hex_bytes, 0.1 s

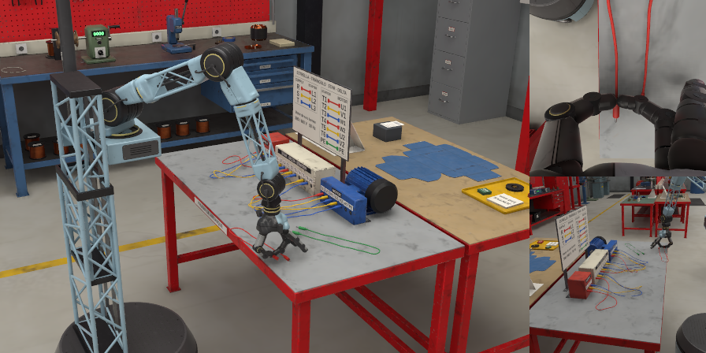R 32 1202 2189, 3 100 1, 88 -3 48, 0, tips 0 -14 157, 30 115 165, 0 9 159, -30 117 163. Camera 1222, 0 38 93, 100 0 0

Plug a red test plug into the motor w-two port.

80680C7B8800800800FFF8008008008007F48078007ED7F08007E2819
